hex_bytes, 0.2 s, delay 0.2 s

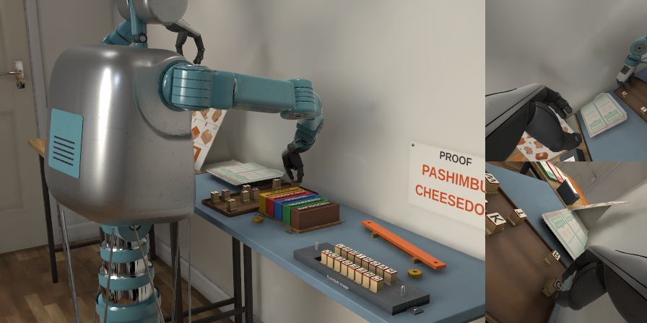R 157 536 1925, 15 98 9, -52 0 85, 15, tips 16 26 124, 15 69 126, 7 44 74. L -173 160 2001, 0 100 0, -77 0 -64, 39, tips 15 -19 124, 24 -74 125, 6 -74 125. Base. Camera 589, -1 24 97, 100 3 0

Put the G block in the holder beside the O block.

80780081B800800800EB580682880080D7C87FA800800800800800800800800800970800800800800800800800800800800800800
